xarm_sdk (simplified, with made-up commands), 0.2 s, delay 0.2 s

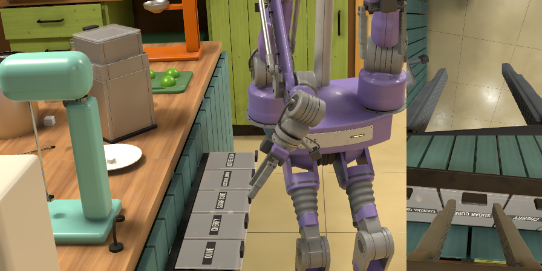R 422 -335 820, -14 -53 -84, 97 -26 0, 53. L 413 -15 1123, 0 0 -100, 0 100 0, 80. Camera 1873 -580 1571, -92 9 -38, 12 99 -8
right.set_servo_cartesian([421.8, -334.5, 820.4, 179.8, 33.1, 74.9])
right.set_gripper_position(566)
left.set_servo_cartesian([413.4, -15.2, 1123.0, -180.0, 0.0, -179.9])
left.set_gripper_position(850)

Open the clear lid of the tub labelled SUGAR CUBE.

right.set_servo_cartesian([419.7, -342.2, 805.9, 179.9, 33.0, 75.0])
left.set_servo_cartesian([413.5, -15.2, 1122.9, -180.0, 0.0, -179.9])
